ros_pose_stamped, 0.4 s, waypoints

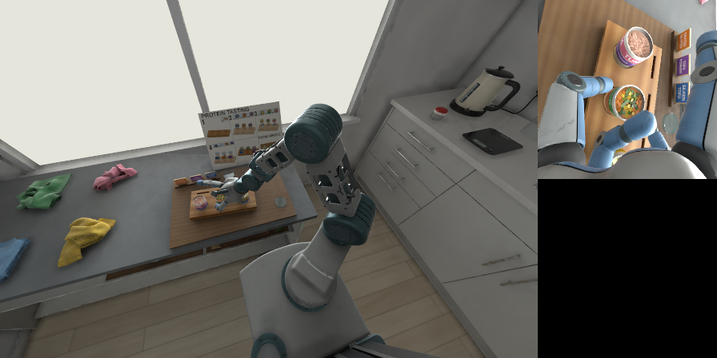R 478 201 84, 36 53 -77, 83 -56 1, 63, tips 0 -41 157, 116 0 144, 0 41 158, 23 0 99. Base. Camera 11 139 764, 58 -20 -79, -32 -95 0
pose: {position: {x: 0.4781, y: 0.2011, z: 0.0843}, orientation: {x: -0.830, y: -0.441, z: -0.303, w: 0.157}}
gripper: {position: 0.0633}
thumb: {thumb_x: 0.0000, thumb_y: -0.0412, thumb_z: 0.1572}
index: {index_x: 0.1163, index_y: 0.0000, index_z: 0.1441}
middle: {middle_x: 0.0000, middle_y: 0.0411, middle_z: 0.1580}
ring: {ring_x: 0.0234, ring_y: 0.0000, ring_z: 0.0985}
base: {forward: 0.0000, left: 0.0000, turn_left: 0.000}

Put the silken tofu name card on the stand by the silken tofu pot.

pose: {position: {x: 0.5015, y: 0.1901, z: 0.1208}, orientation: {x: -0.807, y: -0.478, z: -0.299, w: 0.175}}
thumb: {thumb_x: 0.0000, thumb_y: -0.0410, thumb_z: 0.1572}
index: {index_x: 0.1165, index_y: 0.0000, index_z: 0.1439}
middle: {middle_x: 0.0000, middle_y: 0.0412, middle_z: 0.1579}
ring: {ring_x: 0.0233, ring_y: 0.0000, ring_z: 0.0987}
base: {forward: 0.0001, left: 0.0000, turn_left: 0.000}
